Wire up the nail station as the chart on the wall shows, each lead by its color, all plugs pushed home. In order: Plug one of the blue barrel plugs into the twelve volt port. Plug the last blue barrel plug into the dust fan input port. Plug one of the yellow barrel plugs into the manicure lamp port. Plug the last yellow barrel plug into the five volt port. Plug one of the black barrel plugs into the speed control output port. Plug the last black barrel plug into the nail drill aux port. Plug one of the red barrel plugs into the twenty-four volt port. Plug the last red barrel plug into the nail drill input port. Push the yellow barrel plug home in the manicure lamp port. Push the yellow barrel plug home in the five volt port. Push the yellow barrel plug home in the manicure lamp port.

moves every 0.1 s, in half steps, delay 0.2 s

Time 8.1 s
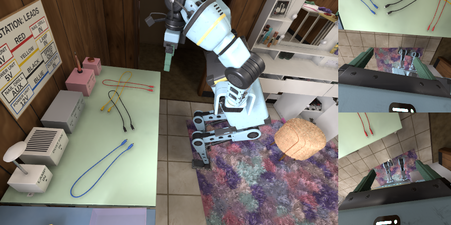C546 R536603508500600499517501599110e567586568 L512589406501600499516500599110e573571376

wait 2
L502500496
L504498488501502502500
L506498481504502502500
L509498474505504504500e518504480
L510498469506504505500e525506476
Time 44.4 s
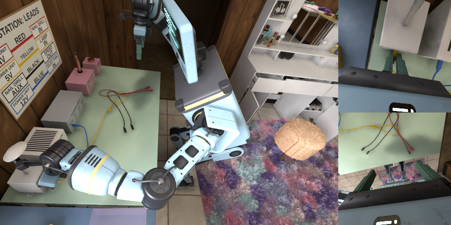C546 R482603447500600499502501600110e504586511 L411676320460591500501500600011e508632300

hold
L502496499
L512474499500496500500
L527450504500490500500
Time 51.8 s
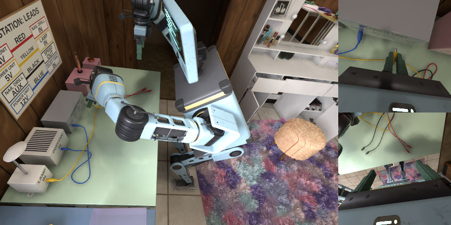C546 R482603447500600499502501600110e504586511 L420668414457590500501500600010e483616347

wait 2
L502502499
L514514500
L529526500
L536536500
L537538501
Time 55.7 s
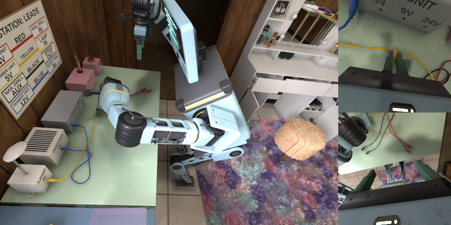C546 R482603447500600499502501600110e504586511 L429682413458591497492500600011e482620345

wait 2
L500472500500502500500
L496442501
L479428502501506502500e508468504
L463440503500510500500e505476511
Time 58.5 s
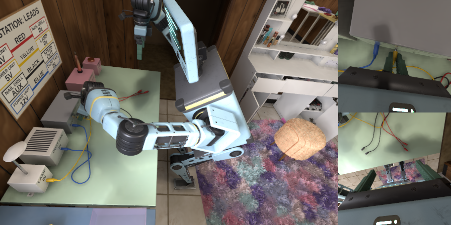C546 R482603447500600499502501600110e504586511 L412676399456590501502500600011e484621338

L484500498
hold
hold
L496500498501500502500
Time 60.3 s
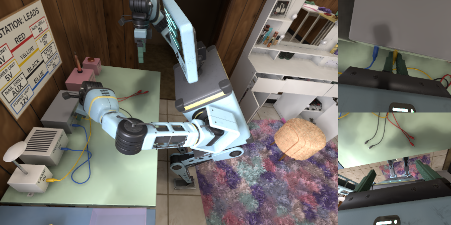C546 R486606440510599488501512599110e502588511 L411676399456590501501500600011e484622338

R542504445474502472500e486518500
R547500441472504466500e484522501
R552494441471506461500e484524501
R553484440471508457500e484524501
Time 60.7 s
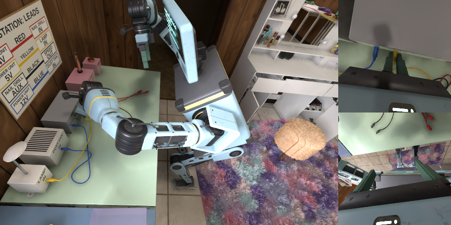C546 R494607429529591470506529595110e499592511 L411676399456590501501500600011e484622338

R553474440470510453500e482526502
R552464441470512445500e482528502
R546454442471516440500e482530502
R538446445475518435500e480534499
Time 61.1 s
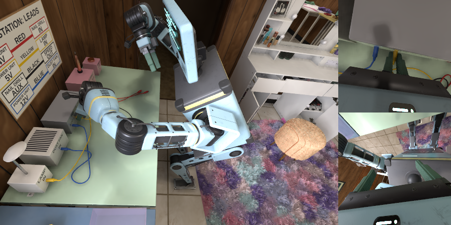C546 R503604417550573452521543588110e496595511 L411676399456590501501500600011e484622338

R526438449479520430500e479538502
R513434452484522426500e480538499
R498434455489524423500e484534501
R486442454498526419500e486532500
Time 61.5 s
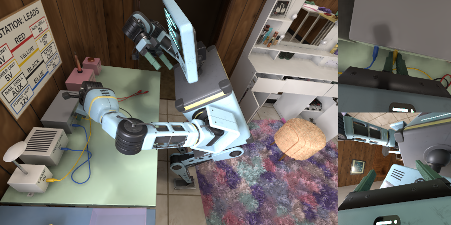C546 R511593406568533435553540575110e492602511 L411676399456590501501500600011e484622338

R476452454506526416500e486530497
R469466451514526413500e489522495
R461482449519524414500e490520492
R453498452522522412500e490522492
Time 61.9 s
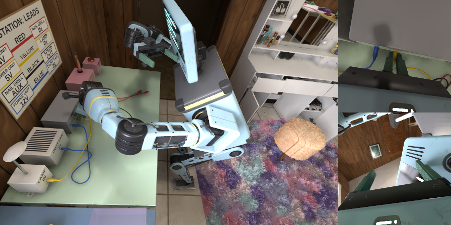C546 R507579395559488420580494560110e489609510 L411676399456590501501500600011e484622338

R449516453527522409500
R446534457531522411500
R441542463532524415500
R429542473531530421500
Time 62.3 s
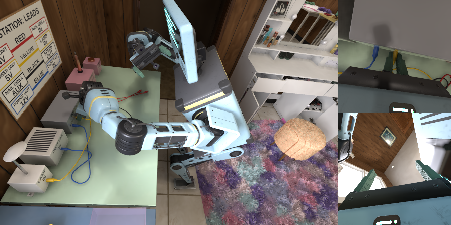C546 R498580385535474410568441543110e487613509 L411676399456590501501500600011e484622338

R417538484528534428500
R416534497527536433500e501498502
R420540506528536435500e501498502
R432550514530534438500e503492501
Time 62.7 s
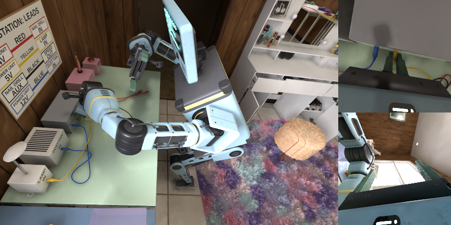C546 R482589379501484401525404516110e486614508 L411676399456590501501500600011e484622338

R450554522530530441500e505488504
R464562529532528440500e505488504
R476564533534526443500e504490502
R493562536533522446500e504490502
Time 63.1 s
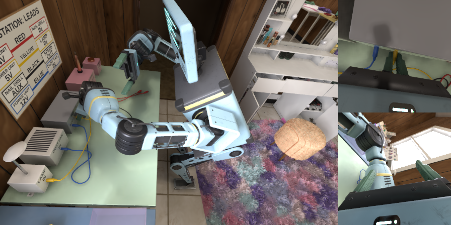C546 R467601383474515405473404492110e487612509 L411676399456590501501500600011e484622338

R507562539533518449500e504492502
R516558542533516453500e504492502
R524552546533514456500e504492502
R531544546531512457500e505490504
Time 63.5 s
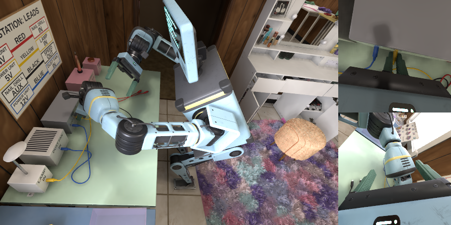C546 R465613390472545415439423480110e488611510 L411676399456590501501500600011e484622338

R537538547531508460500e504492502
R540532545530506465500e502494499
R542524544529504468500
R541520542526504470500
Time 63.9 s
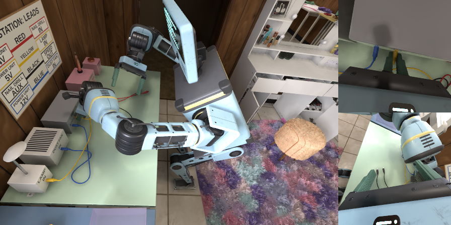C546 R473624401486573432415457471110e489609511 L411676399456590501501500600011e484622338

R538514542524502474500
R536510538521500478500
R532506534519500482500
R527504530518500483500
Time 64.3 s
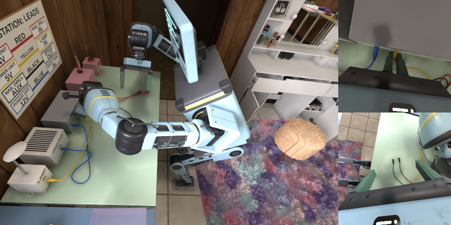C546 R480628410500584446408479467110e489608511 L411676399456590501501500600011e484621338

R524502525514500485500
R520502518510498490500
R515500514508498494500
R510500510507500496500
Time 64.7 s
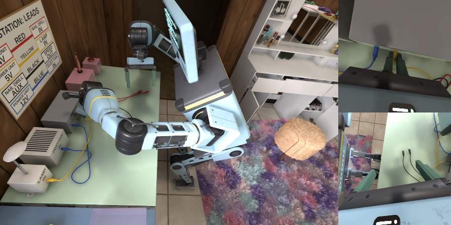C546 R487629416511589456406495466110e490607511 L411676399456590501501500600011e484621338

R505500504
hold
hold
hold
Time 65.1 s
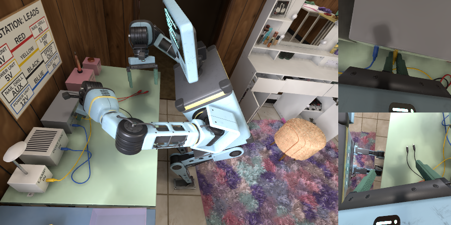C546 R489629418515591461406500465110e490607511 L411676399456590501501500600011e484621338

hold
hold
R503498501
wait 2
R502500499
hold
R501502497500500500490 L506500498501500497519
R492518484
R481538469500500500475 L507496500
R469558454 L512476499
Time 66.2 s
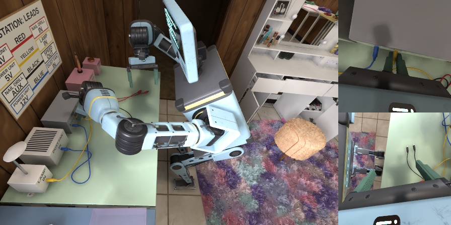C546 R489629418514591461406500465101e489608510 L412676398457590501501500600020e484622338

R461572442499500498478 L523454499499498498500
R459578436 L548440492499494498500e522458475
R459580436500500500478 L571438480501492497500e529456461
R459580436 L583450458501492494500e537464444
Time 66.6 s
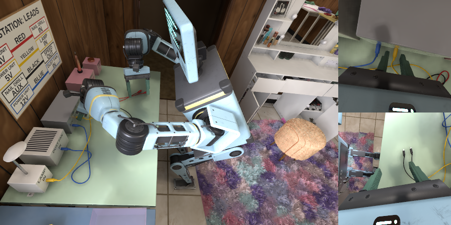C546 R483640409515591460406500465069e486613503 L414671398457590500501500600030e485619337

R456580436498500501482 L586466442500492493500
R456580443e492538445 L589478432502494489500e543500425
R500500500500500500497 L500500500500500500500e500500500
R504492507499498491500 L493492512499502503500
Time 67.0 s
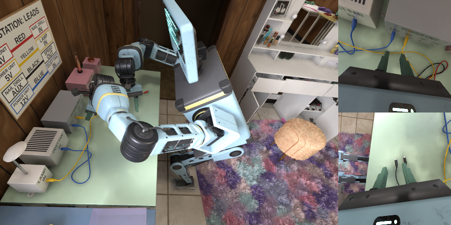C546 R476656392512590459407495462032e482620489 L430664386460592495491502600030e493614323

hold
L501496502
R502506499504498488500
hold
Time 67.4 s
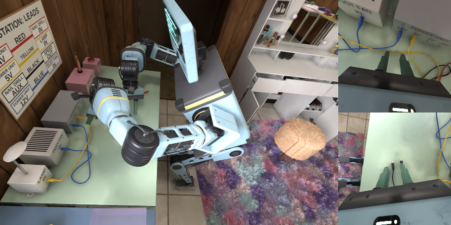C546 R476655393508590458407491463030e482620490 L429664386460591494490502599030e493614324

R492516496502498489500 L518490495501500497500
R481536486504498488500 L542486476501498494500
R469560483506500484500 L572476456504500492500
R456584482507502478500 L601460446508502490500e557506420
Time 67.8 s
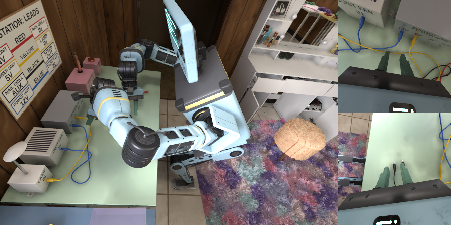C546 R477656391511590458408493461030e482621488 L430665383460591492488503599030e494614322

R501498502500500500500 L498498504500500500500e498498504
hold
R529478497501496502500 L467518508498494497500
hold
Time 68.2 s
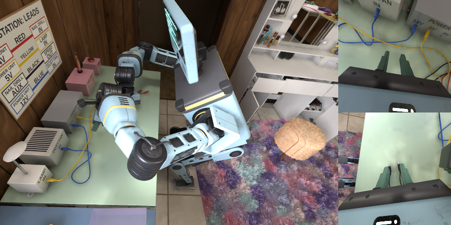C546 R473661389511590458408493461030e482624486 L437664377460591492488503599030e498614315

hold
R509504496 L490504482
L485502464e503496498
L483500451
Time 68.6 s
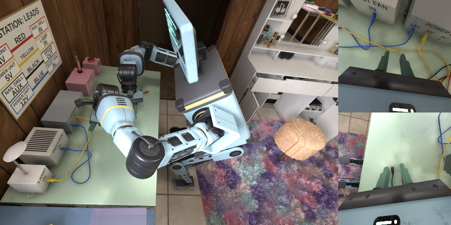C546 R476657389509590457408490461030e482622487 L433666378459591493488503599030e497616316

L487500446
L492496435
L499492423501498497500
L512484412499496498500e546506450
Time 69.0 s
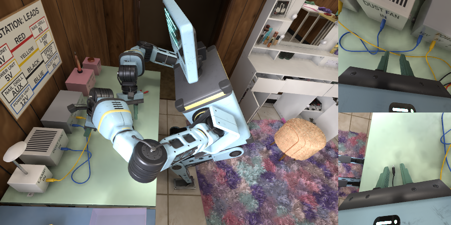C546 R477658389510591459409492460030e482622486 L430666369461592491485504599030e499616313

L525478405499496498500e554512444
L545474409501496497500e558520443
R500500500 L562476417503496493500e565522443
L581474435503494491500e564526449
